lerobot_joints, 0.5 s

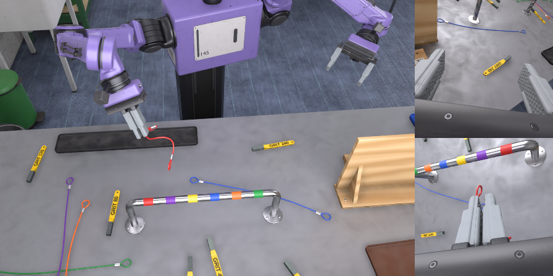R joints 142 66 63 87 81 96 7, 567 -382 276, 50 20 -85, -19 -93 -33, 7. L joints 155 -13 -42 114 129 -116 100, 505 268 227, 50 -78 -39, -80 -58 14, 94. Torso joints 647. Camera 1198 -427 955, -62 22 -76, 34 94 -1
{"right_j1.pos": 142.0, "right_j2.pos": 66.3, "right_j3.pos": 63.1, "right_j4.pos": 87.1, "right_j5.pos": 81.1, "right_j6.pos": 96.0, "right_j7.pos": 6.8, "right_grip.pos": 7, "left_j1.pos": 154.7, "left_j2.pos": -13.3, "left_j3.pos": -41.7, "left_j4.pos": 114.0, "left_j5.pos": 129.1, "left_j6.pos": -115.7, "left_j7.pos": 100.0, "left_grip.pos": 100, "t1.pos": 647.5}

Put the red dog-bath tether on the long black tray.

{"right_j1.pos": 143.9, "right_j2.pos": 94.2, "right_j3.pos": 63.2, "right_j4.pos": 110.1, "right_j5.pos": 89.4, "right_j6.pos": 100.6, "right_j7.pos": 8.1, "right_grip.pos": 0, "left_j1.pos": 154.8, "left_j2.pos": -13.4, "left_j3.pos": -41.7, "left_j4.pos": 114.1, "left_j5.pos": 129.1, "left_j6.pos": -115.6, "left_j7.pos": 100.0, "left_grip.pos": 100, "t1.pos": 647.4}
